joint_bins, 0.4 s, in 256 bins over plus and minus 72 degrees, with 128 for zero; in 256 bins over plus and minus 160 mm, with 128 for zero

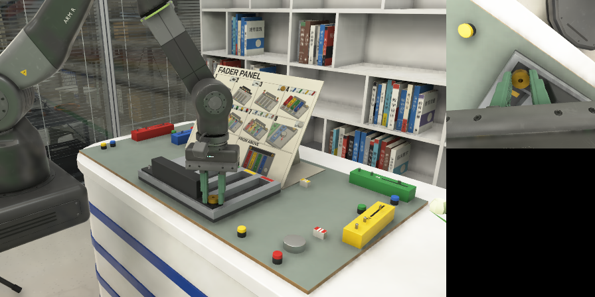R joints 30 48 102 -1 30 112, 393 -269 59, 0 0 -100, -63 78 0, 24. Torso joints 449. Base. Camera -119 -880 465, 62 70 -34, 75 -67 -1

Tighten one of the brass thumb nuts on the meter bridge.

128 128 128 128 128 128 79 128 128 128 128
